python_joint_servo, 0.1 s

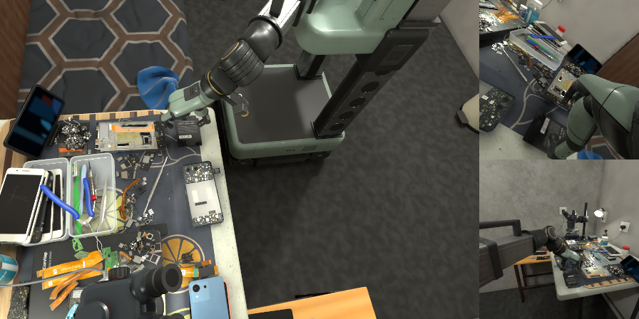R joints -50 87 49 80 -32 -63 58, 508 421 44, 4 1 -100, 100 1 4, 38, tips 15 11 114, 15 83 115, 6 44 74, -10 41 66. Torso joints 516. Camera 540 828 725, -20 -40 -90, -97 17 14
arm.servo_j([-0.868, 1.515, 0.049, 0.080, -0.562, -1.097, 1.017])
arm.gripper.move(0.038)
arm.move_thumb(0.015, 0.011, 0.114)
arm.move_index(0.015, 0.083, 0.115)
arm.move_middle(0.006, 0.044, 0.074)
arm.move_ring(-0.010, 0.041, 0.066)
torso.move(0.516)

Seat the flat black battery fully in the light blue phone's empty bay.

arm.servo_j([-0.876, 1.484, 0.046, 0.077, -0.569, -1.084, 1.045])
arm.gripper.move(0.037)
arm.move_thumb(0.014, 0.011, 0.113)
arm.move_index(0.015, 0.083, 0.114)
arm.move_ring(-0.010, 0.040, 0.065)
